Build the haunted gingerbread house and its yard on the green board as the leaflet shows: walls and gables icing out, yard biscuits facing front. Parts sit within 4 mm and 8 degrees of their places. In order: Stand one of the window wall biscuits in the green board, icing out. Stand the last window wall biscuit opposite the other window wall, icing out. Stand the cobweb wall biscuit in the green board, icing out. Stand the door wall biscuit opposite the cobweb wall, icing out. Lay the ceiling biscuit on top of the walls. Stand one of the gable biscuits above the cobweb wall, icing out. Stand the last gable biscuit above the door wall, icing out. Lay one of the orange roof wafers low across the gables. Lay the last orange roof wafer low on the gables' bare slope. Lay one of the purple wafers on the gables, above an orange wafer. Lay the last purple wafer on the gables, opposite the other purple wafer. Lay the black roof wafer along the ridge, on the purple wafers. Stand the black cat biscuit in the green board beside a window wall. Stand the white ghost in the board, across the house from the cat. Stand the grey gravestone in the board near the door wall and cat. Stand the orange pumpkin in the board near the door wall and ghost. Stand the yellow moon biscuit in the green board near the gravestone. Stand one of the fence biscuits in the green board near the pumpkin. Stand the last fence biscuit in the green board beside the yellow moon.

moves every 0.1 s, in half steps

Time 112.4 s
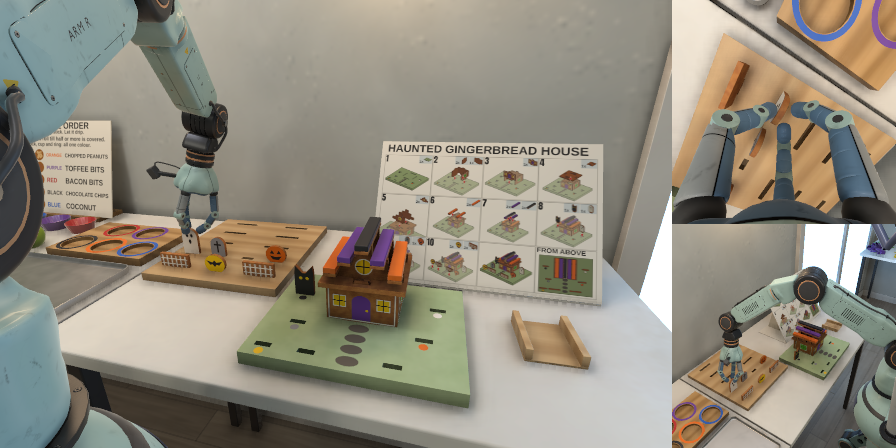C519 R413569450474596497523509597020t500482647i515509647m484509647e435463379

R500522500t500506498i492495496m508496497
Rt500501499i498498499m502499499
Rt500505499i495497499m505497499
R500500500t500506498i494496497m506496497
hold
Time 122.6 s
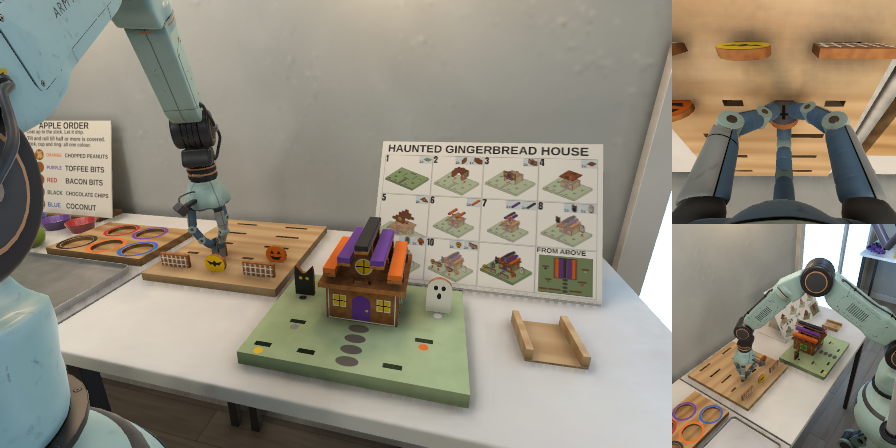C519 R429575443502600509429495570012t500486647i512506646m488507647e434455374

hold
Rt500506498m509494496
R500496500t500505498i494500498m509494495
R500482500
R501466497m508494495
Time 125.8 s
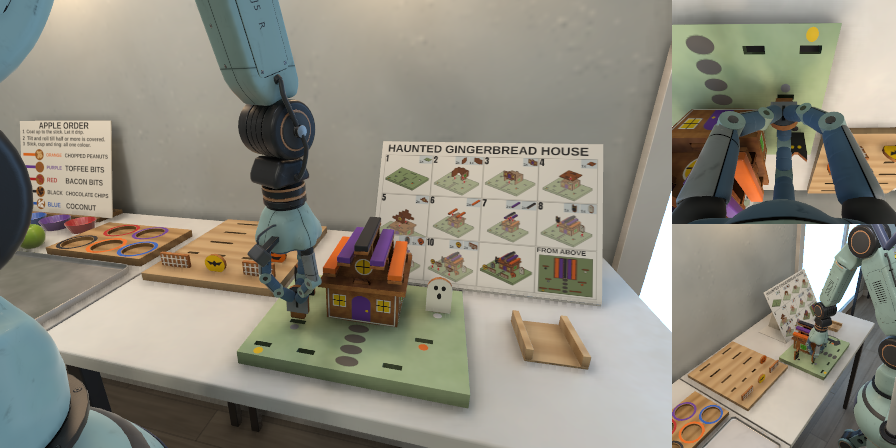C519 R483570376503600509430496572007t500489646i509503645m488507647e460429341

hold
R500500500i495498497m509495495
hold
R499502498502498499500
R497506497503496497500
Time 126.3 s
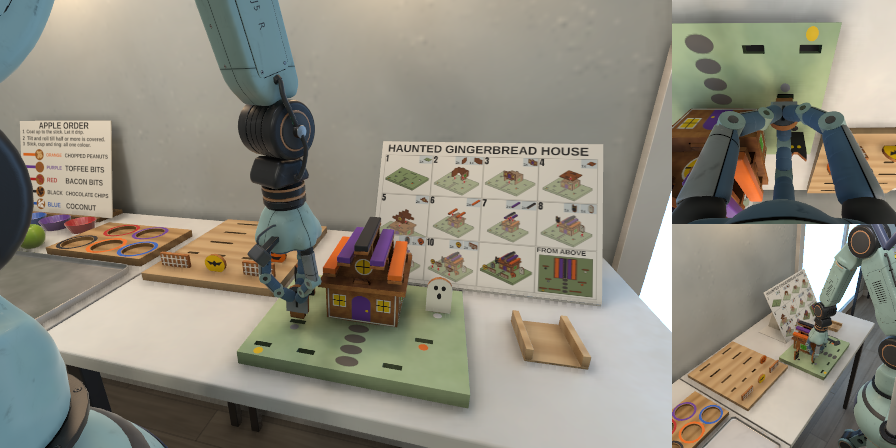C519 R483570376503600509430496571007t500489646i508502644m488507646e460429341

R497510497503498497500
R497510499
R498510501i495501498
R500512500
R500512500
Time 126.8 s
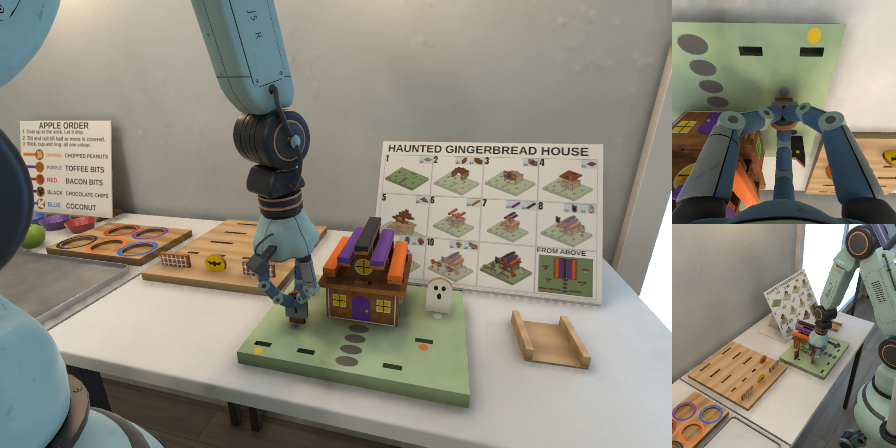C519 R482573376505599510429496570007t500489645i508502644m488507646e461430343

R500512500
R500510500
hold
hold
hold
R500502500t500502499i497500499m504497498
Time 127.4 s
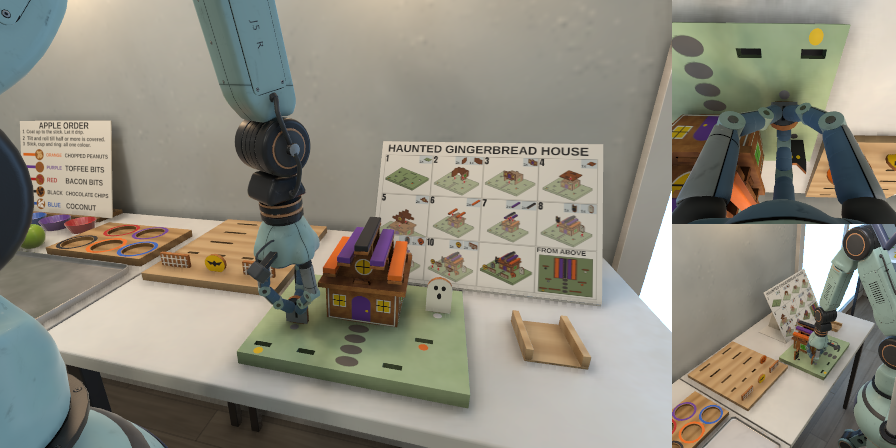C519 R482575376505599510429496571007t500489645i508503644m488507646e462431345

Rt500500499i500499500m501500500
Rt500498500i502501500m498501500
R500498500t500495500i504502500m497502500
R500484500t500489501i511508501m491505500
R500466500t500483501i515511502m486508500
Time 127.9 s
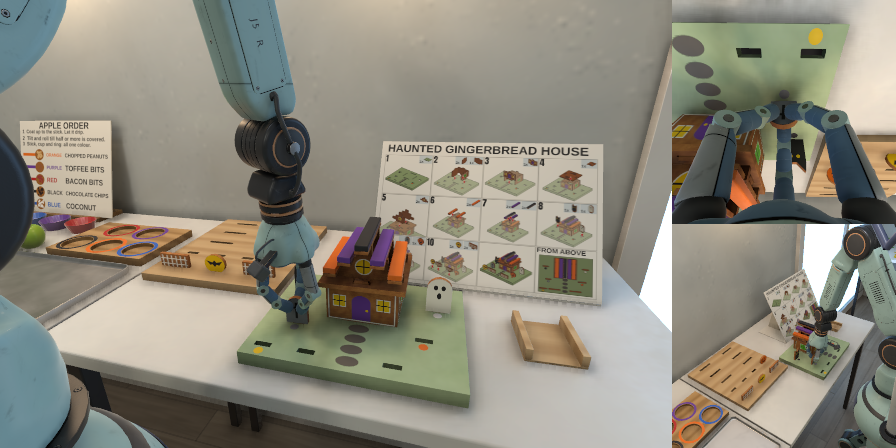C519 R482574376505599510429496571016t500483646i513505645m484509647e461431344

R498452505t500487501m489506500
R495444518i508506501m494503500
R486448548
R477460578t500499500i502502500
R470482596
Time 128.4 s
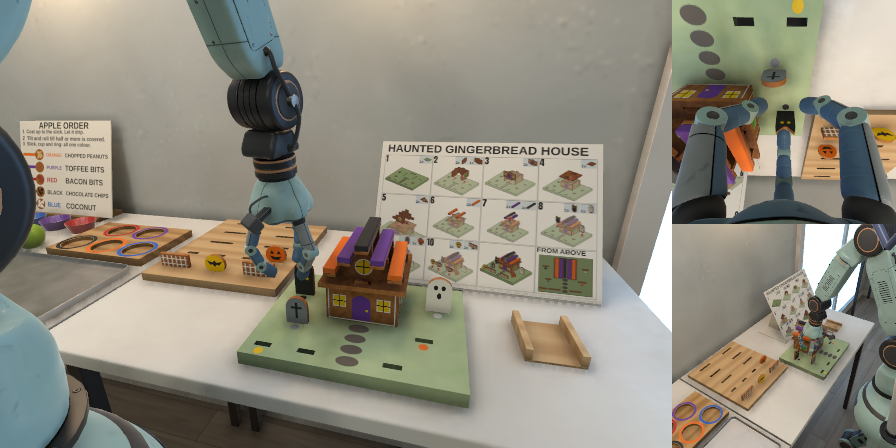C519 R479561385505599510429496571043t500470647i525514646m474515647e455425338

R467502604499498503500
R465512609
R466516611
R467518608501500502500
R467518604
